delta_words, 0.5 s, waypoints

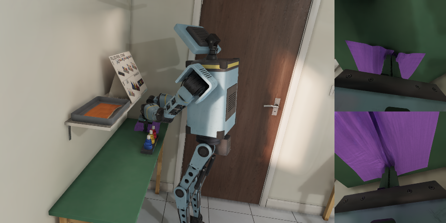R -89 784 1984, -1 97 23, -99 -4 12, 2. L -110 784 1799, 0 96 28, -99 -4 12, 2. Base. Camera 804, 3 33 95, 100 -9 0

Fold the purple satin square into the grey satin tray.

R right 4 up 32 near 4 tipaway 1 ccw 2 tipleft 8 open 2 L right 4 up 28 near 3 tipaway 1 ccw 2 tipleft 7 close 2 B500500500
